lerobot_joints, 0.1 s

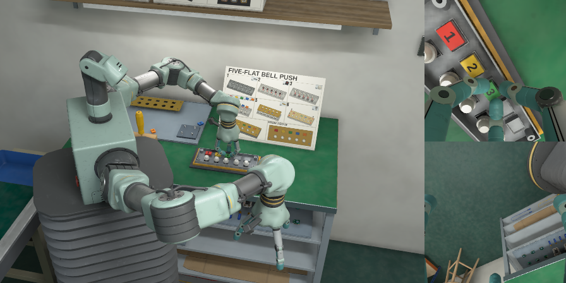R joints -16 118 19 109 -95 98 86, 383 -438 276, 0 0 -100, 0 100 0, 142, tips 0 -82 147, 71 41 147, -71 41 147. L joints 82 41 -97 101 -135 100 91, 509 237 41, 6 11 -99, 49 86 12, 16, tips 0 14 146, 16 -7 147, -15 -7 146. Torso joints 354. Base. Camera -16 -1226 1254, 24 76 -60, 95 -30 0
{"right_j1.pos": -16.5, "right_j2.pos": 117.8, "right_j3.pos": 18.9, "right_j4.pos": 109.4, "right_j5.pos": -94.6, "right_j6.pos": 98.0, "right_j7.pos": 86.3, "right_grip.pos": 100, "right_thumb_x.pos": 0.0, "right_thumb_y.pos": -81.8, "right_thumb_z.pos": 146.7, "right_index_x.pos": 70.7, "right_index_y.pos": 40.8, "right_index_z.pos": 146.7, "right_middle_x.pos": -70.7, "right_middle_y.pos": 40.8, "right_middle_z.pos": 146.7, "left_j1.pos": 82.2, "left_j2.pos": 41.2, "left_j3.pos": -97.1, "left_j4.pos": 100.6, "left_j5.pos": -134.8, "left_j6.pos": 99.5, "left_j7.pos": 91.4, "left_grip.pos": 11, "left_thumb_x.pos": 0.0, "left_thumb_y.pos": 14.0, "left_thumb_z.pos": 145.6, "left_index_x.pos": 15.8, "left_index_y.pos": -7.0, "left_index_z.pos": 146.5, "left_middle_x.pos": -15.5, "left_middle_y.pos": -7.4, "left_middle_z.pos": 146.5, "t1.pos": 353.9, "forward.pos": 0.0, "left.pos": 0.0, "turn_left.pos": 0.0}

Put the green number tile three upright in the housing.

{"right_j1.pos": -16.6, "right_j2.pos": 117.8, "right_j3.pos": 18.9, "right_j4.pos": 109.3, "right_j5.pos": -94.5, "right_j6.pos": 97.9, "right_j7.pos": 86.3, "right_grip.pos": 100, "right_thumb_x.pos": 0.0, "right_thumb_y.pos": -81.8, "right_thumb_z.pos": 146.7, "right_index_x.pos": 70.7, "right_index_y.pos": 40.8, "right_index_z.pos": 146.8, "right_middle_x.pos": -70.7, "right_middle_y.pos": 40.8, "right_middle_z.pos": 146.8, "left_j1.pos": 82.0, "left_j2.pos": 41.1, "left_j3.pos": -97.1, "left_j4.pos": 100.2, "left_j5.pos": -134.8, "left_j6.pos": 99.3, "left_j7.pos": 91.3, "left_grip.pos": 1, "left_thumb_x.pos": 0.0, "left_thumb_y.pos": 14.1, "left_thumb_z.pos": 145.8, "left_index_x.pos": 9.9, "left_index_y.pos": -5.9, "left_index_z.pos": 144.5, "left_middle_x.pos": -10.2, "left_middle_y.pos": -6.4, "left_middle_z.pos": 144.6, "t1.pos": 353.9, "forward.pos": 0.0, "left.pos": -0.1, "turn_left.pos": 0.0}
